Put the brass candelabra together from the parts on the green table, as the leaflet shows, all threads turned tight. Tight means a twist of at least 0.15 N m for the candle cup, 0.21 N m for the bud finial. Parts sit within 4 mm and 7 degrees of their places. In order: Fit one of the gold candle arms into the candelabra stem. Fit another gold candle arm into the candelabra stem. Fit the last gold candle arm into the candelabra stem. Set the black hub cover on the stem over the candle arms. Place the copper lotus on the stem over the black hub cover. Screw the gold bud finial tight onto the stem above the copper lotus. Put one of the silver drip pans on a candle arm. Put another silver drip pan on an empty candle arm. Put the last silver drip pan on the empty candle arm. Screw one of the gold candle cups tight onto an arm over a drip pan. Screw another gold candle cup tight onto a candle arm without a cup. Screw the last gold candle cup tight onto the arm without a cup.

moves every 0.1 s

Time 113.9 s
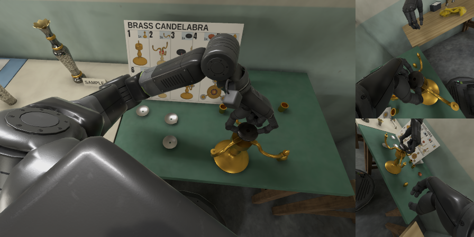C558 R602602263499600500455499589019t515530624i523564625m506565625r490541566l479539559e621572169 L543611301496597476401499511031t518485609i516423609m506455562r490457556l478459551e456604329 E535557

L499514501
L499513501
L499509500
L499505500
L499501500
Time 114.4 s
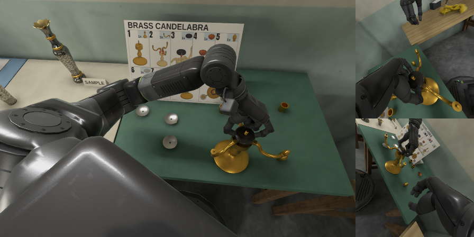C558 R602602263499600500455499589019t515530624i523564625m506565625r490541566l479539559e621572168 L543616301496597476401499511031t518485609i516423609m506455562r490457556l478459551e454606328 E535557

hold
hold
L499497500t501490498i501509498
L499496500t500500499i500501500
L499496500t500501502i500499502
Lt500502503i500498503
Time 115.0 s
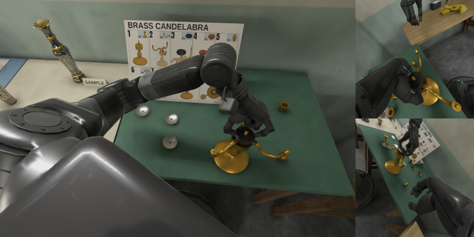C558 R602602263499600500455499589019t515530624i523564625m506565625r490541566l479539559e621572169 L543615301496597476401499511032t518485609i516422610m506455562r490457556l478459551e454606328 E535557

Lt499502504i499497505
Lt500503505i500497505
Lt500502503i500498504
Lt499502502i500498502m500501505r500501502l501502502
Lt499502501m500501506r500502506l500502505
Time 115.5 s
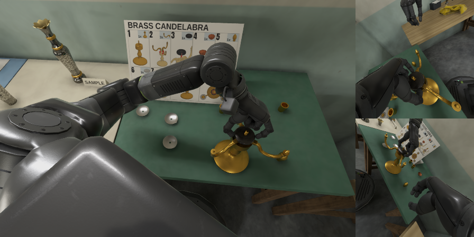C558 R602602263499600500455499589019t515530624i523564625m506565625r490541566l479539559e621572169 L543615301496597476401499511038t517489615i515418617m506455563r490458556l478459551e454606328 E535557

R498501503t500494500i500506500m500505500 L499497501t498502501i500498500m500500506r500501504l500501504
R497503509t500488500i500512500m500511500 L499494501m500500506r500501507l500499504
R494508519499501500500t500484500i500516500m500515500 L498489502m500500505l501500504
R492513531499503500500m500512500 L496484504500501500500m500501504r500501504l501501504
R489519542500504499500 L491481511501502500500r500500502
